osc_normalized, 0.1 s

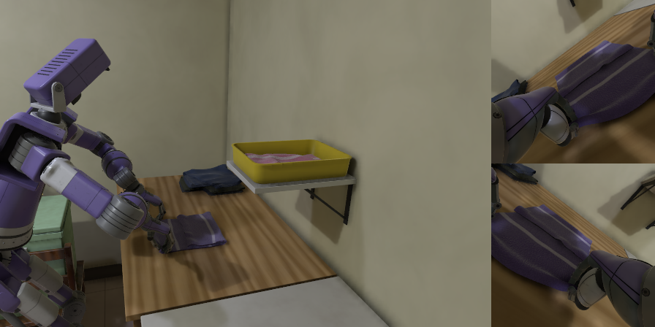R 413 -89 15, 1 0 -100, 100 1 1, 1, tips 17 45 119, 21 60 123, 4 61 122, -13 66 122. L 417 145 16, 0 0 -100, -100 3 0, 3, tips 17 -45 118, 20 -61 123, 4 -64 123, -13 -68 122. Base. Camera 270 -1297 731, 34 89 -30, 94 -35 4

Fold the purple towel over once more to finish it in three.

[0.005, -0.003, -0.001, 0.000, 0.000, 0.000, 1.00, 0.000, 0.005, 0.006, -0.002, -0.012, -0.002, 0.000, -0.008, -0.001, 0.000, -0.012, 0.000, 0.005, -0.001, -0.001, 0.000, 0.000, 0.000, 1.00, 0.000, 0.000, 0.000, 0.001, 0.009, -0.003, -0.002, 0.008, 0.000, 0.000, 0.012, 0.000, 0.000, 0.000, 0.000]
